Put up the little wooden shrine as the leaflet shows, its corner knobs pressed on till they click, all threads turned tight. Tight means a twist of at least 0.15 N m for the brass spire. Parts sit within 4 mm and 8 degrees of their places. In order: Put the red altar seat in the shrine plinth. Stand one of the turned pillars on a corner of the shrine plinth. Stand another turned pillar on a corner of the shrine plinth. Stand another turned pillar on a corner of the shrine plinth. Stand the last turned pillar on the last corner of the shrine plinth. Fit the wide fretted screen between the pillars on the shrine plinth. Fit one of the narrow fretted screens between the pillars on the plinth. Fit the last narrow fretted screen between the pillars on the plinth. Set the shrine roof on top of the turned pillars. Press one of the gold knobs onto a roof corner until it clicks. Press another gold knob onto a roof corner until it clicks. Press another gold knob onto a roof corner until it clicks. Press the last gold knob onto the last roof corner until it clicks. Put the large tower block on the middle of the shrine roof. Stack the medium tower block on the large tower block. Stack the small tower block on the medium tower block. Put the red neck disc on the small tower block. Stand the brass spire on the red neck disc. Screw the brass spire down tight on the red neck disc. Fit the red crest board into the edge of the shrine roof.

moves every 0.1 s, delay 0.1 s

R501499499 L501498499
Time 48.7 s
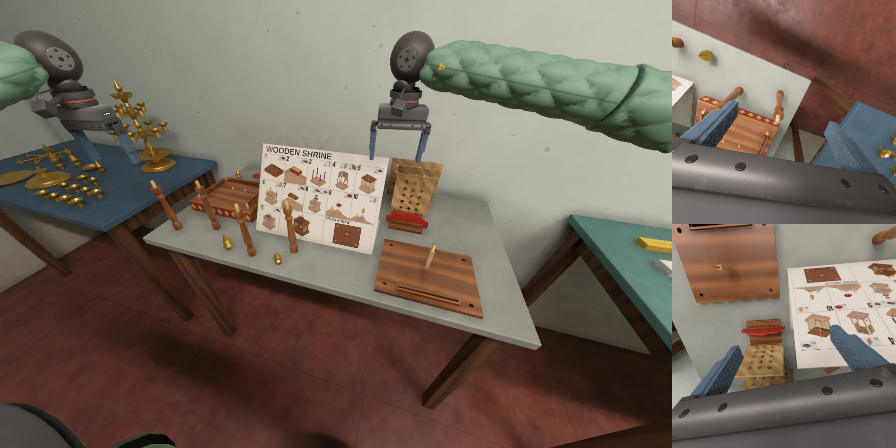C539 R541562393500600500401500514110e646526324 L356563391499600500401499514110e313538276 E508539

R501498499 L501497498
R501495498e496498504 L501494498e502492505
R501490498e496494504 L501490498e502487505
R500485498e495489504 L501485499e502482505
R501482499e495487505 L501482499e502479505
R501478499e495483505 L501477499e502475505
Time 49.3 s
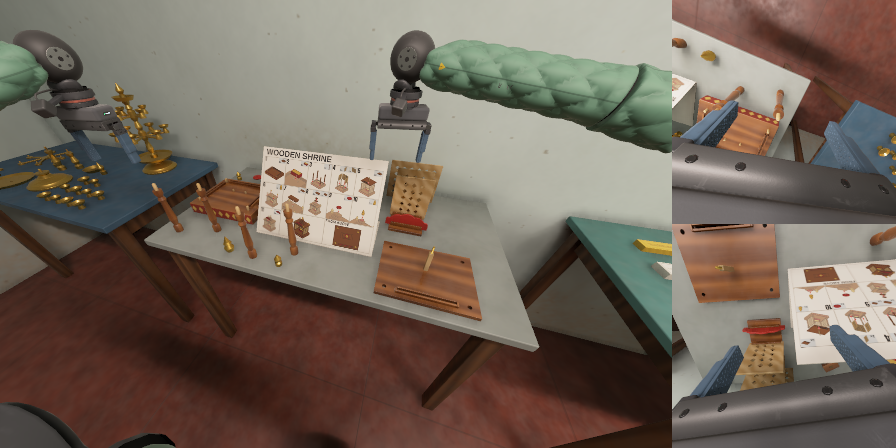C539 R541562393500600500401500514110e646524324 L356562391499600500401499514110e313537276 E508539

R501476499e495480504 L501474498e502472505
R501474498e495480504 L501473498e503473506
R501475498e495481504 L501475499e503474506
R501477499e495482505 L501477499e502475506
R501478499e495482505 L501477498e502474505
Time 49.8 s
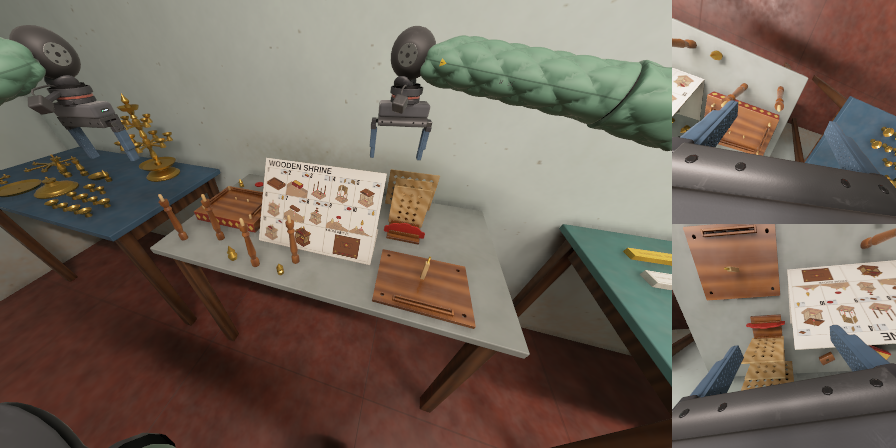C539 R541560393500600500401500514110e645524324 L356561391499600500401499514110e314536276 E508539

R500476499e495480505 L501475499e502473505
R501477498e495480504 L501476498e502473505
R501479498e495482504 L501478498e502475505
R501479499e495484505 L501479498e502476505
R501479499e495483505 L501479499e502475506
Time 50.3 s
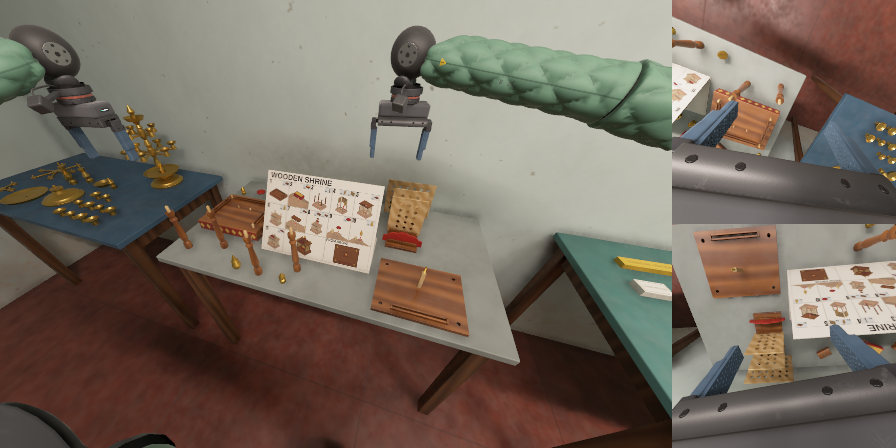C539 R541561392500600500401500514110e645525323 L356561391499600500401499514110e314537275 E508539

R501478499e496481504 L501477499e502473506
R501476498e495480504 L501475498e502472506
R501476498e495481504 L501476498e502473505
R501480498e495483505 L501479498e502475505
R501480499e495482505 L501478499e502474506
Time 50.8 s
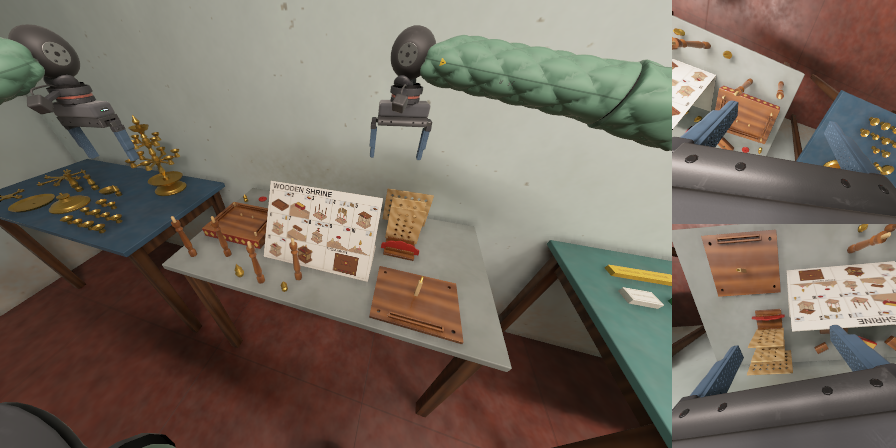C539 R541560392500600500401500514110e646524323 L356561391499600500401499514110e313536275 E508539

R501476499e495480505 L501475499e503471506
R501477498e495481505 L501477498e502473505
R501475498e495480505 L501475498e503472506
R501476498e495480505 L501476498e503472506
R501477499e495481505 L501477498e503473506
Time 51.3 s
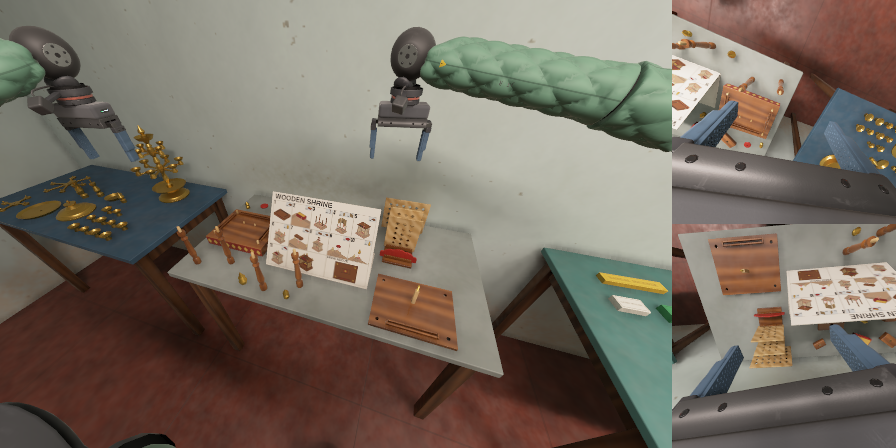C539 R541561392500600500401500514110e646524323 L356561391499600500401499514110e313536275 E508539

R501478499e495481505 L501477498e503473506
R501477499e495481505 L501476499e503472506
R501477498e495481505 L502476499e503473506
R501477498e495481505 L502476498e503473506
R501478498e495481505 L501477498e503473506
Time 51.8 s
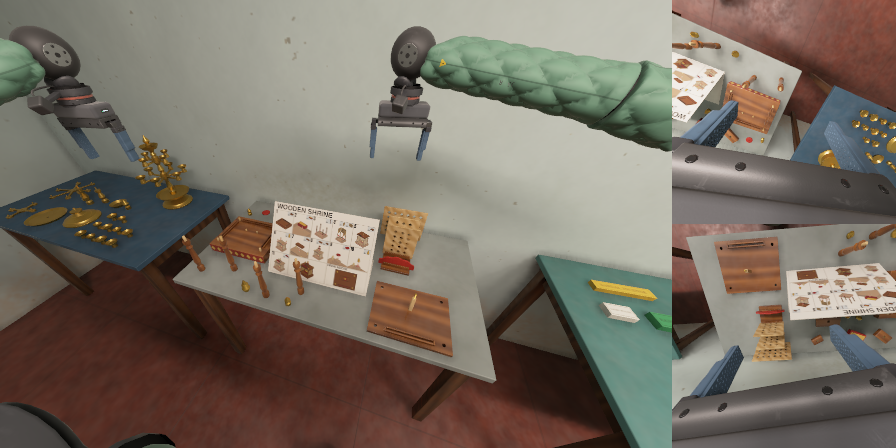C539 R541561392500600500401500514110e646525323 L356561391499600500401499514110e314537275 E508539

R501478498e495481505 L501477498e503473506
R501478498e495482505 L501477498e503473506
R501478499e495483505 L501478498e503474506
R501480499e495484505 L501480498e503475506
R501484498e495485505 L501483498e502476506
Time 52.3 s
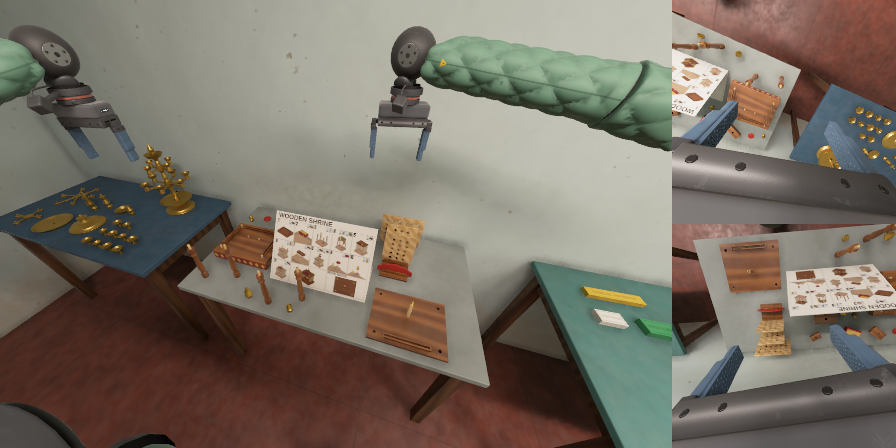C539 R541561392500600500401500514110e646524323 L356561391499600500401499514110e313537275 E508539

R501488498e496488505 L501487498e502479506
R501493498 L502492498e502486505
hold
R501498499
L501497499
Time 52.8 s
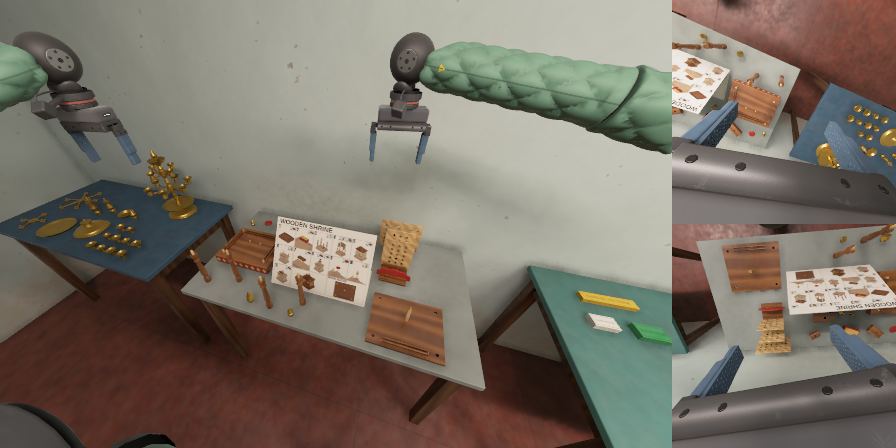C539 R541563392500600500401500514110e646526323 L356563391499600500401499514110e313538275 E508539

hold
L501497498
hold
B501504499
B503509498
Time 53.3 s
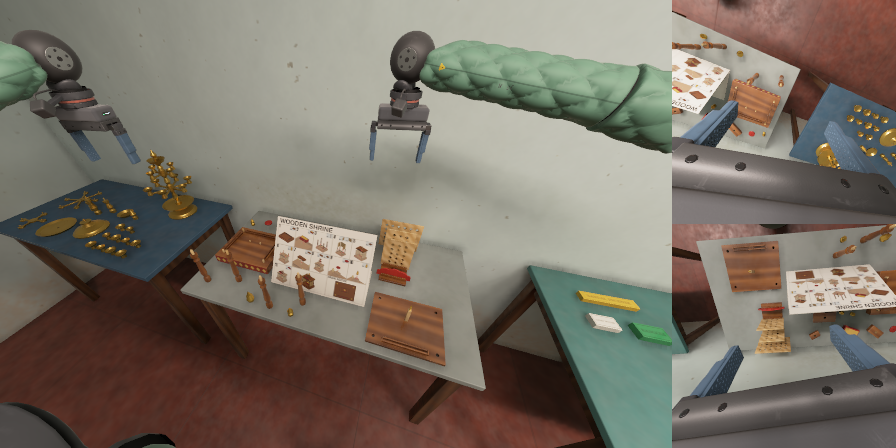C539 R541562392500600500401500514110e645526323 L356562391499600500401499514110e313538275 E508539

B506514497
B508518496
B510523495
B511528494
R502498498 B513532493
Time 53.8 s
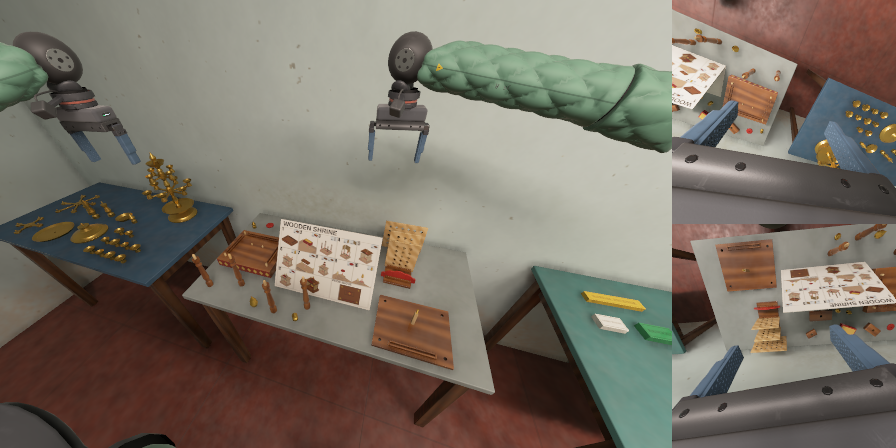C539 R540563393500600500401500514110e645526324 L355563391499600500401499514110e313538275 E508539

B514536492
B516540491
B517542491
B519545490
B519548490
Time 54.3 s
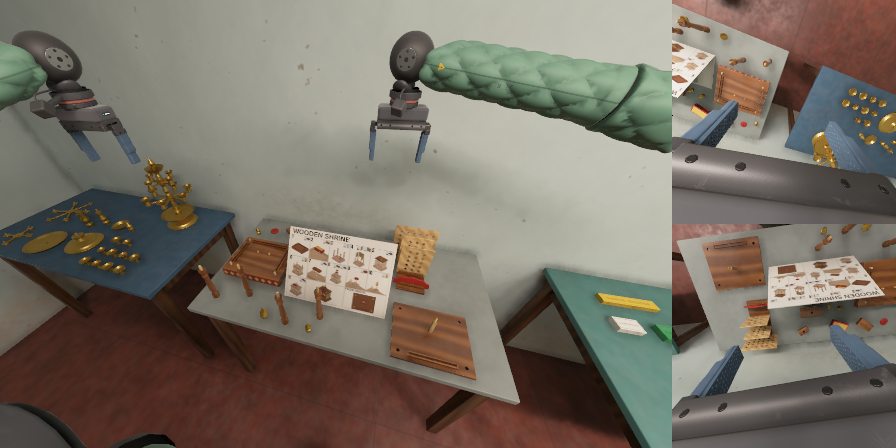C539 R540562393500600500401500514110e645526324 L356563391499600500401499514110e313538275 E508539

B520550489
B521551489
B521550489
B521552489
B520551489
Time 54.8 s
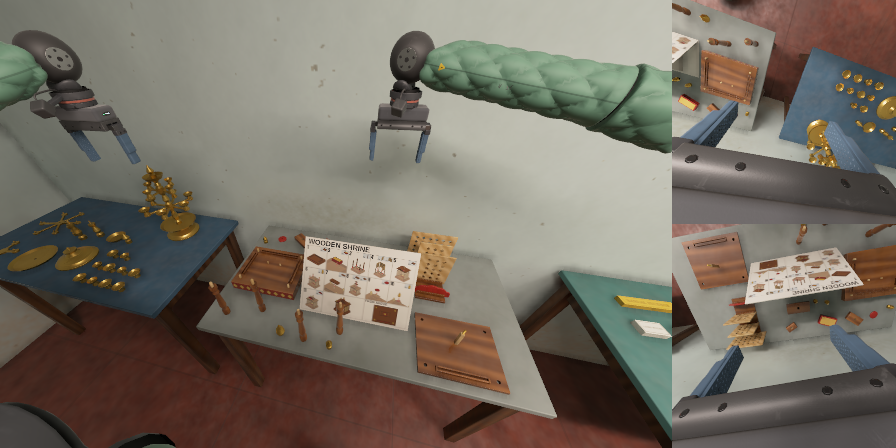C539 R541562392500600500401500514110e646526323 L356563391499600500401499514110e313538275 E508539

B520549489
B520549489
B519546490
B518544490
B518543491
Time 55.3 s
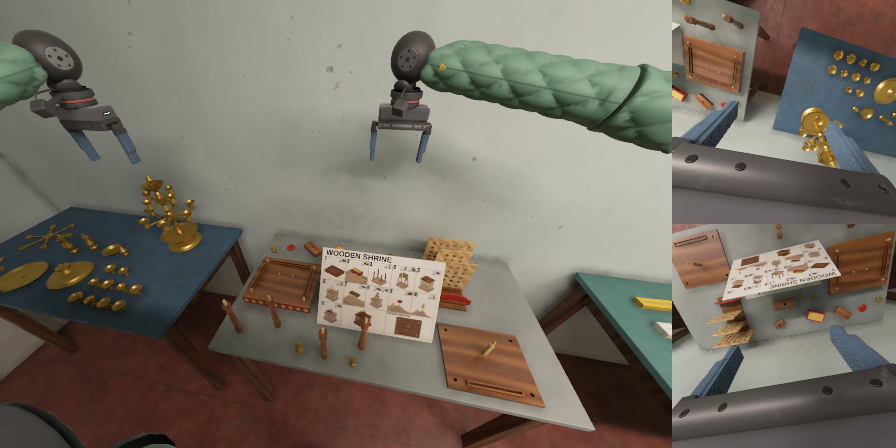C539 R541562392500600500401500514110e646526323 L356563391499600500401499514110e314538275 E508539

B515538492
B514535492
B513531493
B511528494
B509523495
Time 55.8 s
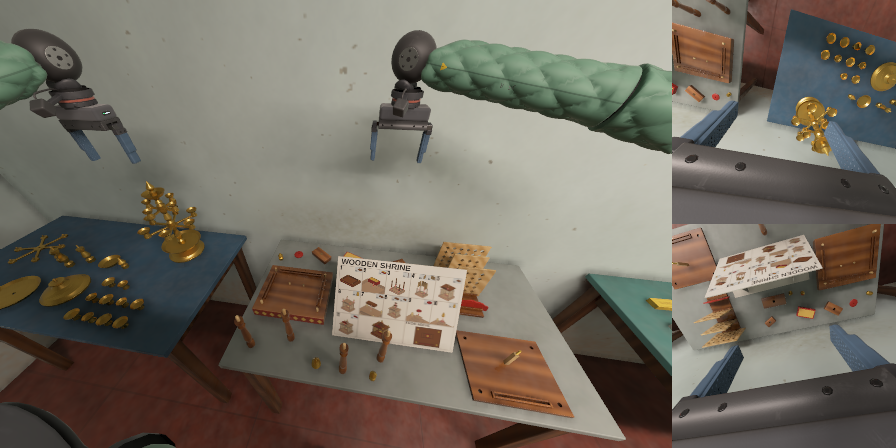C539 R541562392500600500401500514110e647526322 L357563390499600500401499514110e314538274 E508539

B507518496
B505512498
B503507498
hold
hold
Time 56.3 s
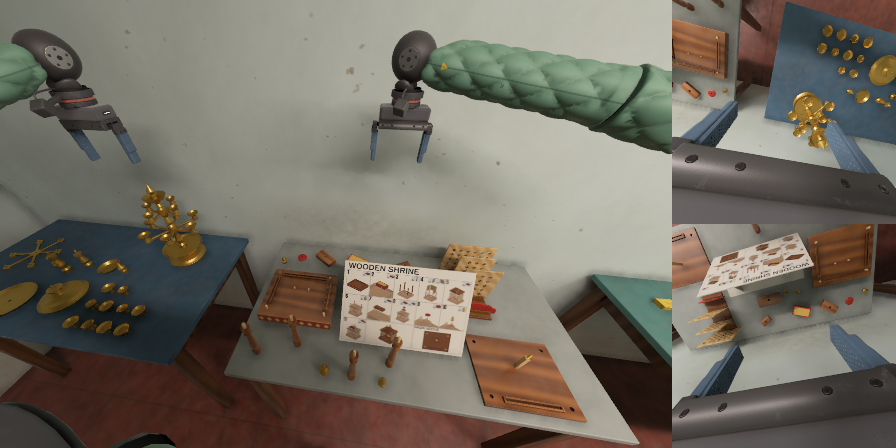C539 R541562392500600500401500514110e647526322 L357563390499600500401499514110e314538274 E508539

hold
hold
hold
hold
hold
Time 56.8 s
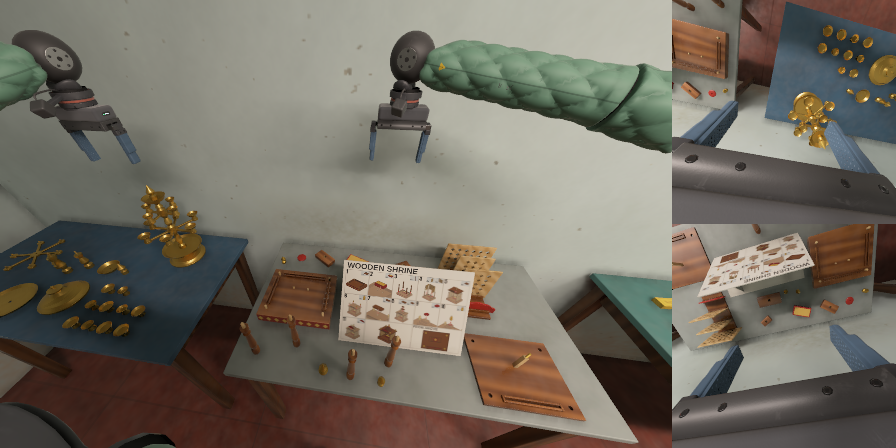C539 R540562392500600500401500514110e646525323 L356563391499600500401499514110e313538275 E508539

hold
hold
E500504
L501498498 E501523
E503550
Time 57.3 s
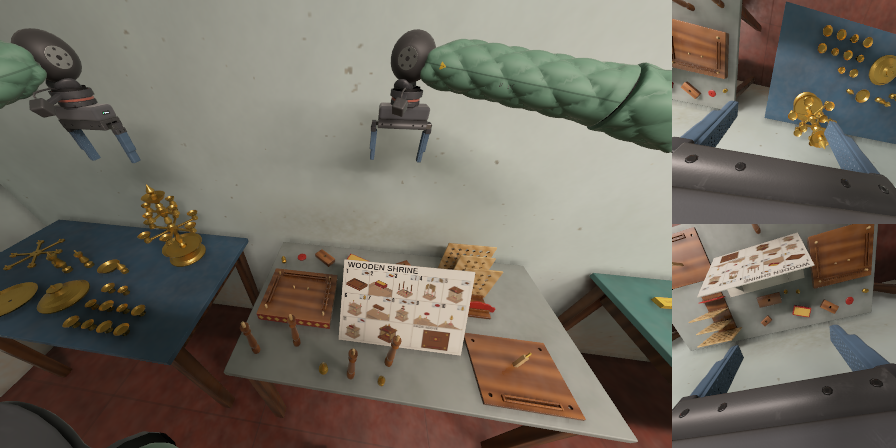C540 R541562392500600500401500514110e646525323 L356562391499600500401499514110e313538275 E508539

R500499499 E504573
E505575
E503555
hold
hold
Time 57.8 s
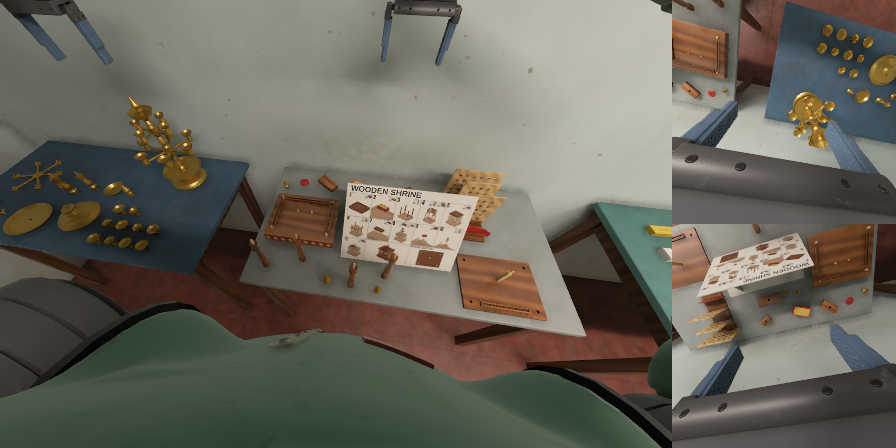C558 R544556395500600500401500516110e648519324 L359556397499600500401499516110e314532282 E509557

hold
hold
hold
hold
R500505502500502500500
R498512507500505500500
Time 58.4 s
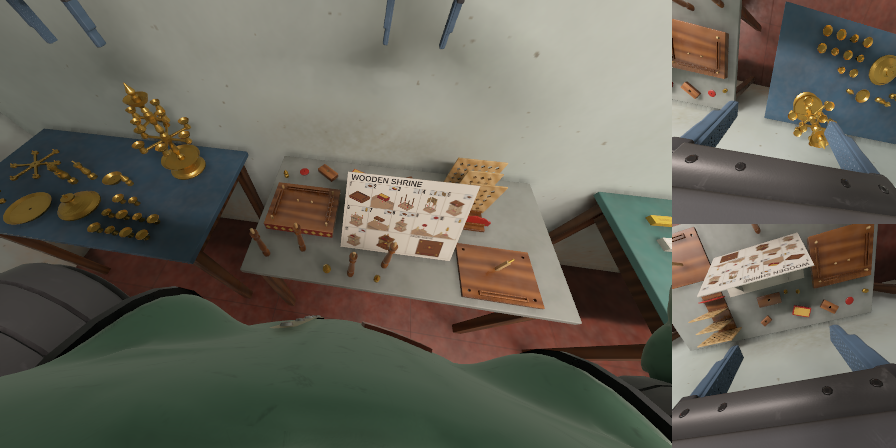C559 R544555396500600500401500516110e648518325 L359556398499600500401499516110e314531282 E509559

R495524515500511500500
R493534521500517500500
R493542524500523500500
R492546525501528500494e480519519
R493546523501530500500e480519518
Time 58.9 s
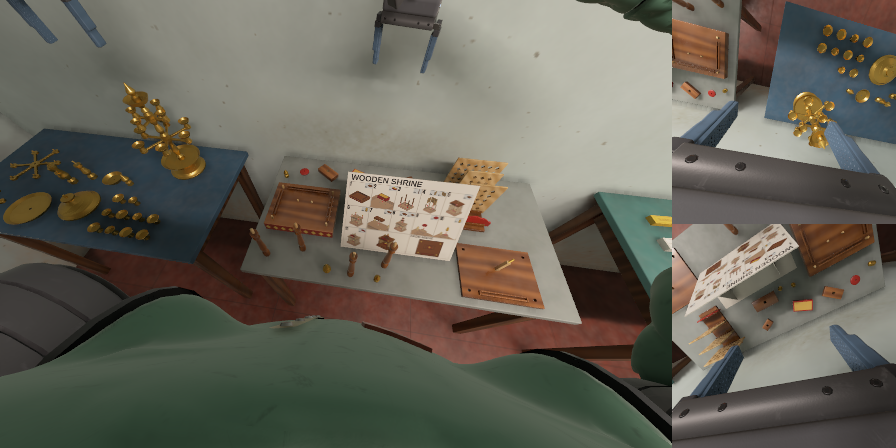C559 R540575408500600499413501549105e641526331 L359556398499600500401499516110e314531282 E509559

R493547521501530500492e481522517
R494549519501530500500e479525518
R494549518501529500492e479525517
R495550517501529500500
R495550516501528500494
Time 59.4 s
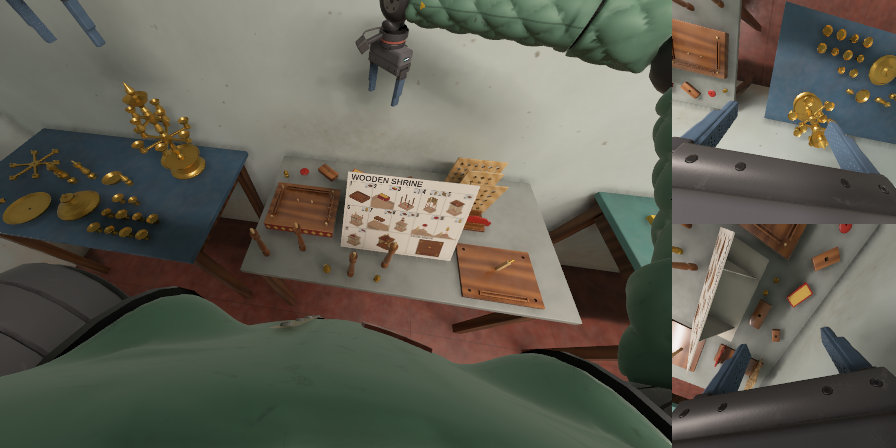C559 R536599418501600499446501584089e636534337 L359555397499600500401499516110e314531282 E509559

R496551514501527500500
R496552512501526501496
R497552510501524501500
R497553509501523500500
R498553509501522500500
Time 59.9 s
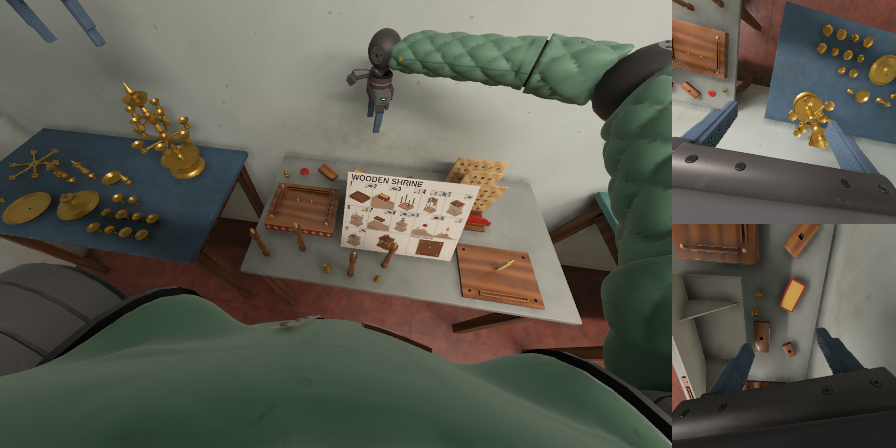C559 R534630425500600500495500600079e628552342 L359555397499600500401499516110e314531282 E509559

R498552507500521500500e479529509
R498552505500520500500
R498552505501518500500
R499554503501517500500
R500553503501516500500
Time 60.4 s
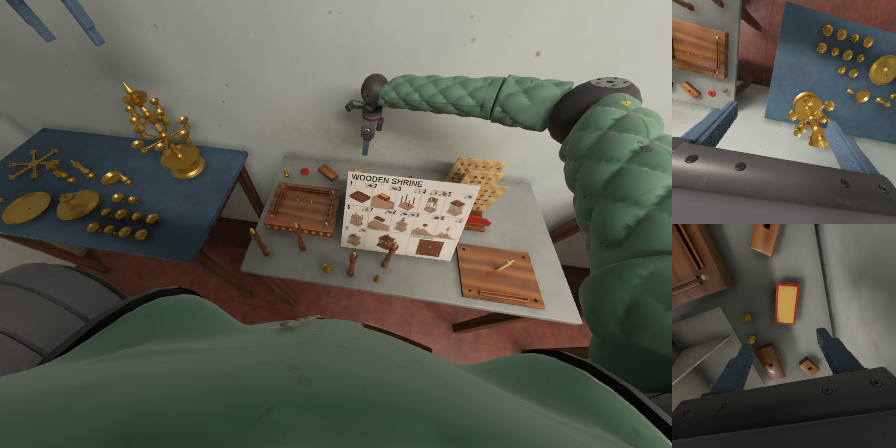C559 R532658429500600500530500595079e621567344 L359555397499600500401499516110e315531282 E509559

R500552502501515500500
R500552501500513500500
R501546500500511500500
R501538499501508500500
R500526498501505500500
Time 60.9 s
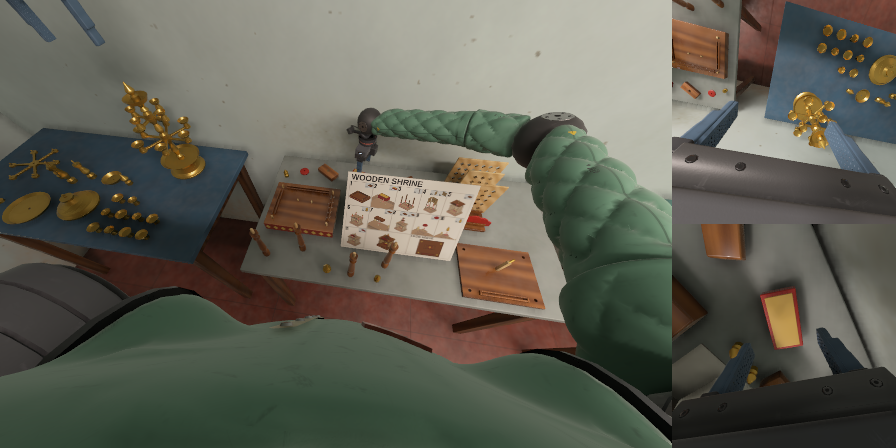C559 R532684430501600499551500586079e614582344 L359555397499600500401499516110e315531282 E509559

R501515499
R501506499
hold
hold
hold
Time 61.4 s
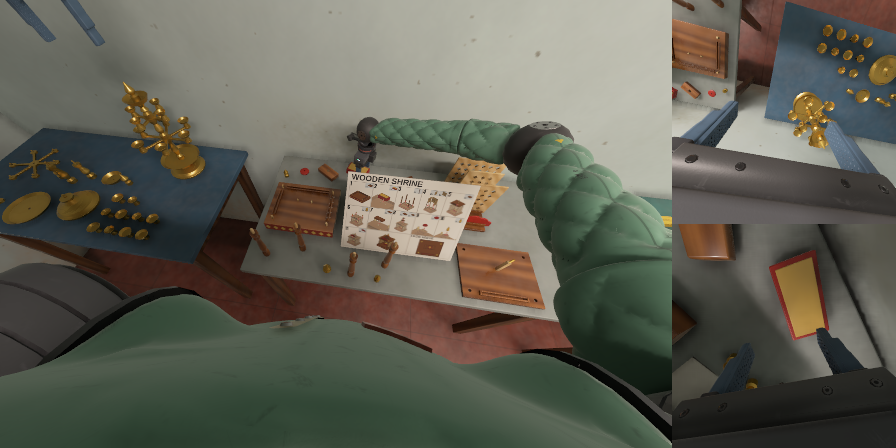C559 R532689430501600500552500585079e613584344 L359555397499600500401499516110e315531282 E509559

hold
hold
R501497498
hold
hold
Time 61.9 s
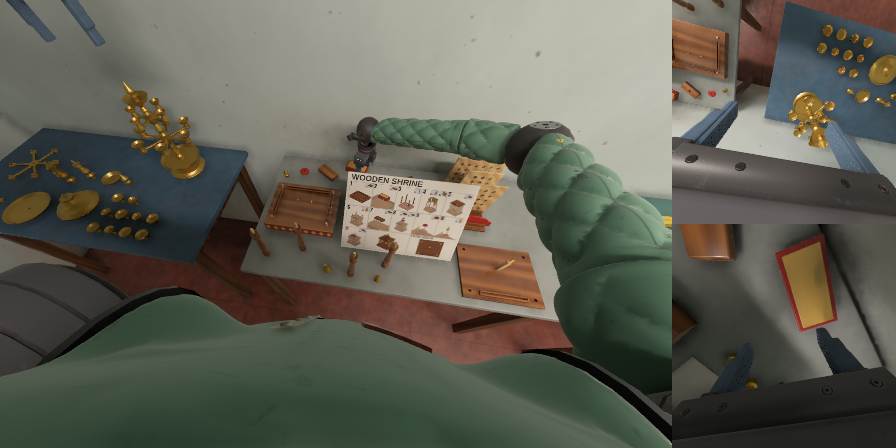C559 R532689430501600500552500585079e613584344 L359555397499600500401499516110e315531282 E509559

hold
R504492495 L509500500500501500500
R506484491 L518503503500502501500
R511471485 L533507507501505502500e509485521
R513462478 L545510510501507502500
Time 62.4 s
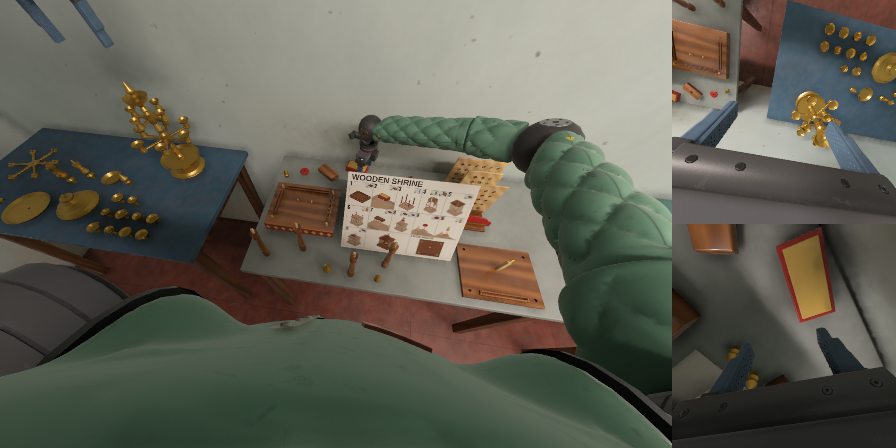C559 R534683427501600500552500585079e619581343 L366557399498600500402498519110e316529285 E509559

R517453475 L553513513501509502500
R518452473e527475491 L554514513501510503500
R518450473e528473489 L554515514501511503500
R517450472e527474488 L554515514501512503500
R517450471e525476487 L554516514501513503500e529474542
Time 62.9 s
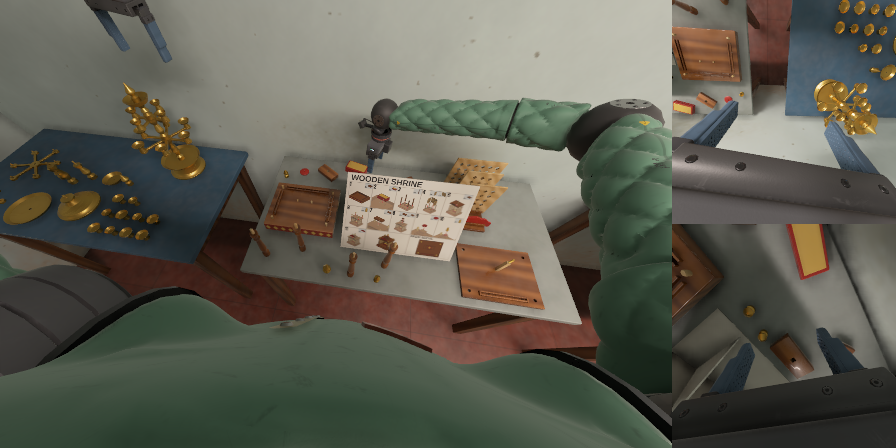C559 R542661415500600501552499585079e633569337 L391565406493600502407493535110e322520297 E509559

R517451472e523477486 L553515513501513503500e531475542
R517451472e523477485 L553516513501513504500e534477544
R518450471e523477484 L554518514501514504495e535489547
R518451472e522478483 L553517514501514504500e533504548
R518451472e521479482 L553518514500515504494e536506549
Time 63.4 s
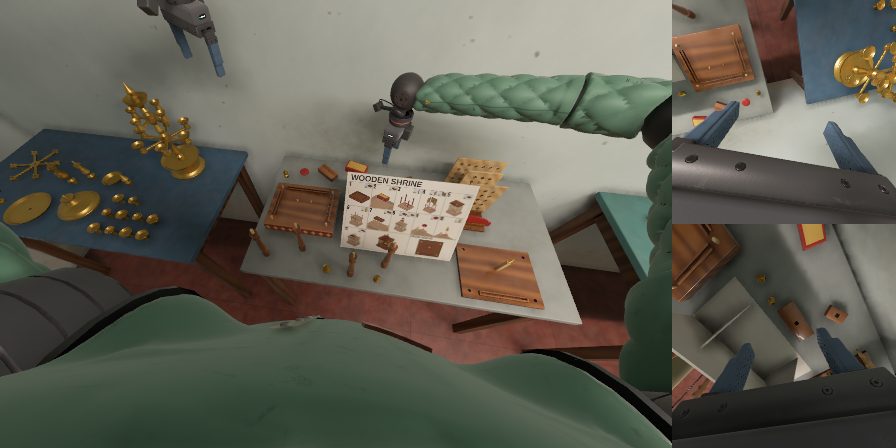C559 R551634399500600501552499585079e651552325 L421576415486599506420486559105e339510321 E509559

R518452471e521479481 L553520513500515505500e541499548
R519452470499500501500e521480480 L553520513500515505496e546496547
R519452470e520481479 L552520513500515505500e548495544
R519451469e519481478 L553522513499516505496e551498544
R520453469 L552522513499516505500e553501543
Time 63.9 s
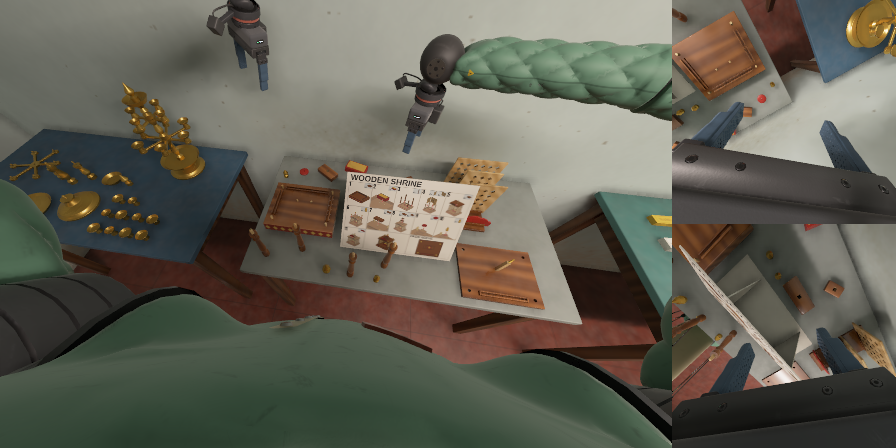C559 R559612386500600500552500585079e661542314 L445586422480598509439481577093e355508338 E509559

R520455469 L550524513499516505495e554505541
R519458469 L549524513499516506500e556507539
R518464469 L549526512499515506496e557510537
R516476473 L549528513498516506500e559514536
R513490479 L547529513498516506497e559517533
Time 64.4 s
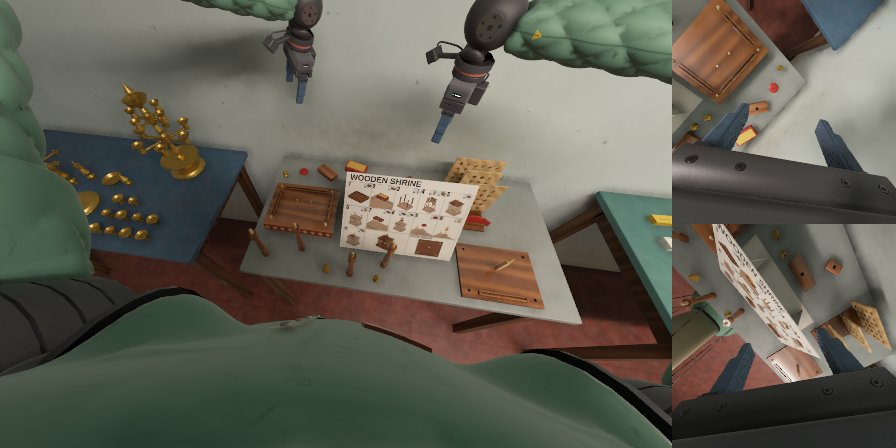C559 R569590369499600500552500585079e673532297 L473602430472595513469478592084e385510360 E509559

R508503487 L545531512498515506500e560518530
R503508494 L543532512498515506500e559519526
R499506497 L543534512497515506500
L541535511497515506497
L539537510497515506500
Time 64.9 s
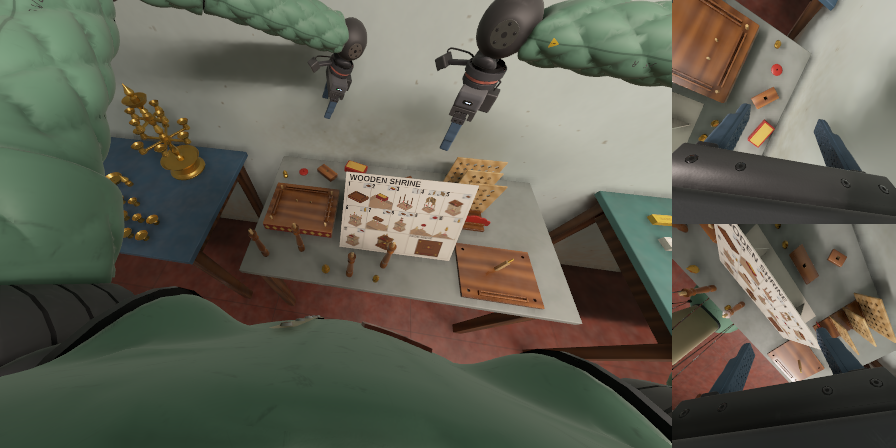C559 R571593366499600500552501585079e675533293 L497620437465592516498482598078e413518371 E509559

L536539510497514507500e559534516
L533541509497513506500e558535513
L533544508497513506500e557539510
L528546508497512506500e553543507
L525548507497512506500e551544504
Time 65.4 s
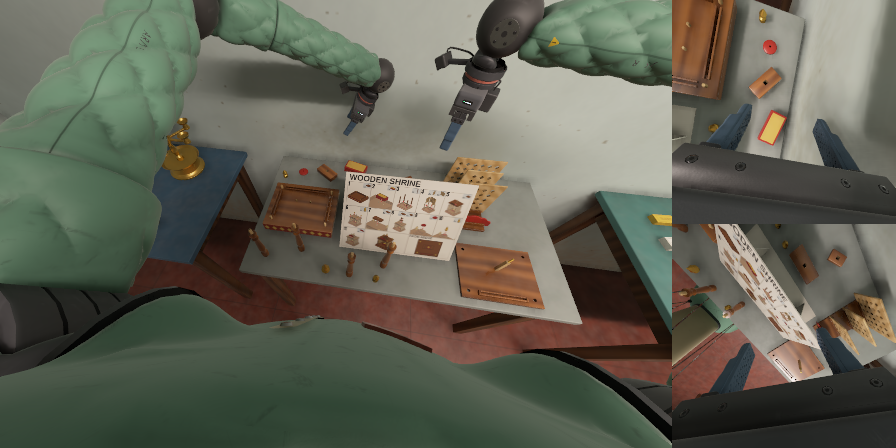C559 R571592366499600500552500585079e675533294 L515643442458589519523490597078e438534377 E509559

L521552506497511505500e548549502
R498499499 L517554505497510505500
L511556503498509504500e531565497
L507556501498508504500
L501551500498506503500
